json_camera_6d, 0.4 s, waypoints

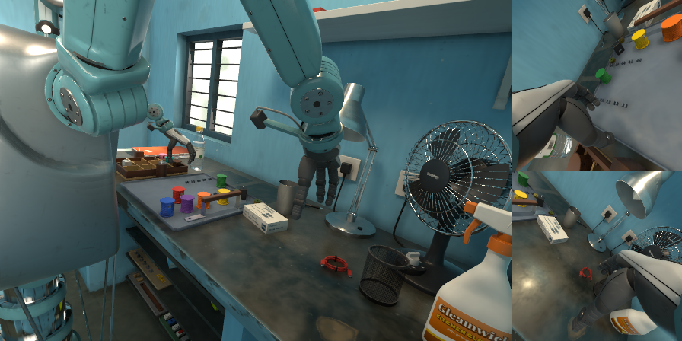R 104 64 485, -13 96 25, 60 -13 79, 96, tips 15 -12 123, 21 106 124, 4 106 125. L -321 -41 1115, -11 95 29, -98 -5 -20, 60, tips 15 -9 124, 21 -84 125, 4 -84 125. Base. Camera 376, 13 -96 -25
{"right": {"position": [0.104, 0.064, 0.485], "rotation": [-0.791, -0.257, 0.556, 0.598, -0.127, 0.792], "gripper": 0.096, "thumb": [0.015, -0.012, 0.123], "index": [0.021, 0.106, 0.124], "middle": [0.004, 0.106, 0.125]}, "left": {"position": [-0.321, -0.041, 1.115], "rotation": [0.172, 0.302, -0.938, -0.979, -0.052, -0.196], "gripper": 0.060, "thumb": [0.015, -0.009, 0.124], "index": [0.021, -0.084, 0.125], "middle": [0.004, -0.084, 0.125]}, "base": [0.000, 0.000, 0.000]}

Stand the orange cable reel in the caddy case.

{"right": {"position": [0.104, 0.064, 0.485], "rotation": [-0.791, -0.257, 0.556, 0.598, -0.128, 0.792], "gripper": 0.096, "thumb": [0.015, -0.012, 0.123], "index": [0.021, 0.106, 0.124], "middle": [0.004, 0.106, 0.125]}, "left": {"position": [-0.247, 0.000, 0.997], "rotation": [0.077, 0.270, -0.960, -0.990, -0.097, -0.106], "gripper": 0.062, "thumb": [0.015, -0.008, 0.124], "index": [0.021, -0.085, 0.125], "middle": [0.004, -0.084, 0.125]}, "base": [0.000, 0.000, 0.000]}
